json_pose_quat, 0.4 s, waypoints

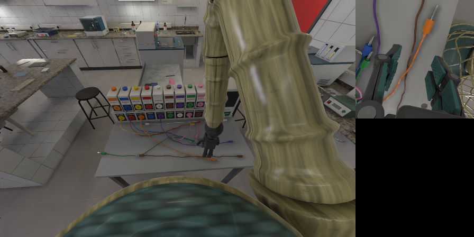R 462 -205 105, 0 -3 -100, -99 15 0, 52. Camera 128 -4 777, 67 -5 -74, -7 -100 0
{"arm": {"position": [0.462, -0.205, 0.105], "rotation": [0.011, 0.653, -0.757, 0.011], "gripper": 0.052}}

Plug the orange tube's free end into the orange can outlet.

{"arm": {"position": [0.448, -0.231, 0.076], "rotation": [0.008, 0.623, -0.782, 0.007]}}
